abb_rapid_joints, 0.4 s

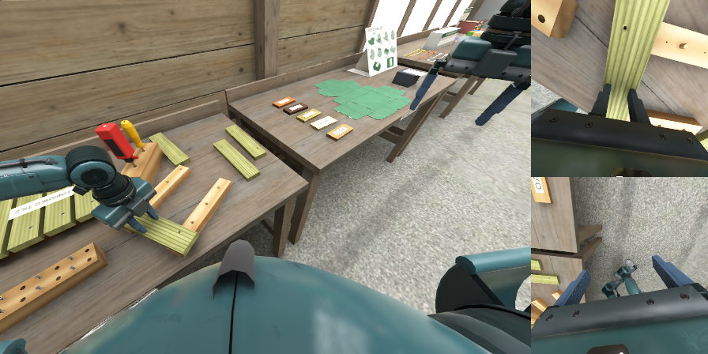R joints 122 71 -99 89 -79 112 -121, 420 -444 317, 1 1 -100, -64 -77 -1, 110. L joints 101 64 -118 120 85 -72 117, 379 276 67, 1 0 -100, 87 -49 0, 30. Torso joints 333. Base. Camera 107 -10 500, 67 -8 -73, -12 -99 0
T_ROB_R: MoveAbsJ [122.5,71.3,-98.8,89.0,-79.4,111.5,-121.4], vmax, fine, tool0;
T_ROB_R: g_MoveTo 110.0;
T_ROB_L: MoveAbsJ [101.1,64.0,-117.7,120.2,84.9,-72.3,116.7], vmax, fine, tool0;
T_ROB_L: g_MoveTo 30.3;
Set_torso [332.6];
Set_base [0.0,0.0,0.0];

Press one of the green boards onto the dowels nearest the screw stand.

T_ROB_R: MoveAbsJ [122.3,70.7,-98.9,88.5,-79.4,111.5,-121.4], vmax, fine, tool0;
T_ROB_L: MoveAbsJ [98.0,63.1,-118.7,118.6,82.5,-69.4,116.9], vmax, fine, tool0;
Set_torso [331.7];
